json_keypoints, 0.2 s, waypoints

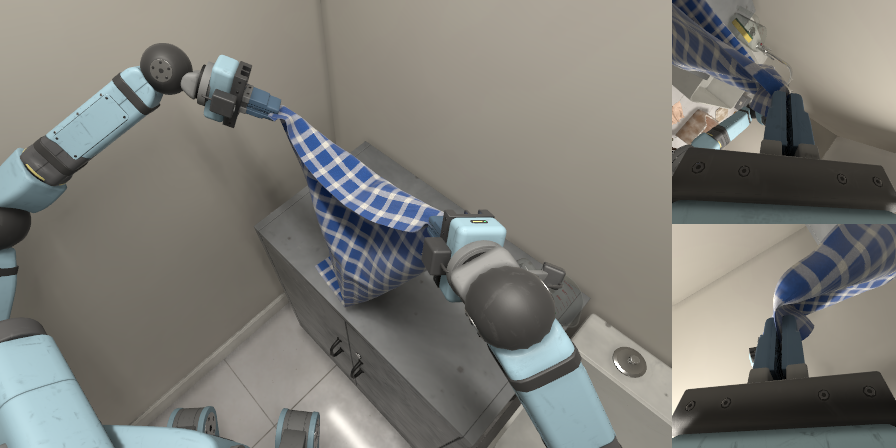R 364 -501 1379, 84 17 -52, -54 9 -84, 3. L 608 -238 1379, -6 -89 -45, 18 -45 87, 2. Camera 78 -403 1839, 54 9 -84, 4 -100 -8
{"right": {"points": [263.9, -521.6, 1442.1, 370.4, -502.1, 1389.1, 358.0, -500.1, 1369.9]}, "left": {"points": [615.2, -131.4, 1432.5, 609.9, -243.5, 1388.6, 605.9, -233.4, 1369.1]}}

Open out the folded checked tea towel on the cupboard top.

{"right": {"points": [243.3, -524.3, 1486.1, 352.5, -503.1, 1439.5, 340.1, -499.3, 1418.7]}, "left": {"points": [603.9, -128.0, 1473.5, 596.2, -242.5, 1437.2, 590.1, -234.8, 1419.8]}}
